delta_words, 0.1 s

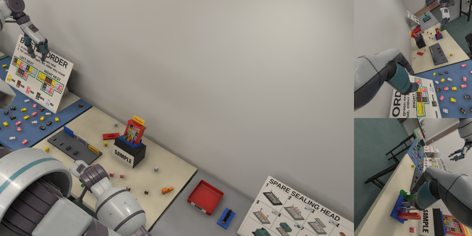R -194 1177 879, 22 88 43, -81 -9 59, 3, tips 21 40 153, 25 73 155, 9 56 78. L -543 944 1403, 0 100 0, -96 0 29, 16, tips 22 -32 153, 23 -84 154, 9 -54 93. Base. Camera 1274, 11 66 75, 99 -17 0

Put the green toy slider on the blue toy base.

R left 9 down 24 away 14 cw 5 close 3t501512497i502489496m500500500 L down 3 tipaway 0 open 1t500501500i500500500m500500500 B500500500
